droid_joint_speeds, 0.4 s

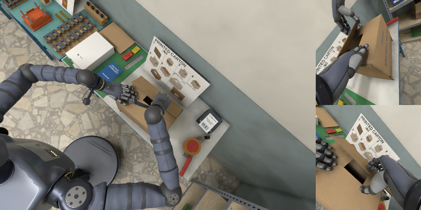R joints 72 63 -59 113 63 -80 44, 544 -285 1144, 0 0 -100, 100 5 0, 63, tips 15 8 124, 21 86 125, 4 86 125, -12 86 121, -28 88 109. L joints 63 19 -64 102 63 -67 5, 489 -84 1069, 5 -10 -99, -36 93 -11, 29, tips 56 -104 74, 27 -143 97, 6 -153 103, -18 -145 98, -40 -123 85. Torso joints 787. Base. Camera 284 -319 1969, 30 3 -95, 49 -86 13

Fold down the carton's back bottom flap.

[-0.12, 0.06, -0.10, 0.09, -0.08, 0.13, 0.09, 0.39, 0.000, 0.000, 0.000, 0.001, -0.003, 0.001, 0.002, -0.002, 0.002, 0.000, 0.000, 0.000, 0.000, 0.000, 0.000, 0.00, 0.04, 0.04, 0.15, -0.04, -0.02, 0.14, 0.85, 0.000, 0.000, 0.000, 0.000, 0.000, 0.000, -0.003, 0.000, 0.000, 0.000, 0.000, 0.000, 0.000, 0.000, 0.000, -0.003, 0.000, 0.000, -0.002]
